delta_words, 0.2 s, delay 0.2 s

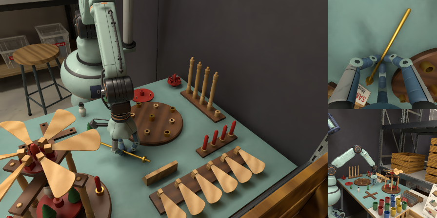R -116 616 544, -1 100 0, 48 0 88, 13, tips 0 -13 146, 10 6 147, -15 9 147. Base. Camera 1432, 2 62 78, 100 -4 0

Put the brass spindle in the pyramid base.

R up 9 near 1 tipaway 0 close 7t500504501i497496498m502499500 B500500500
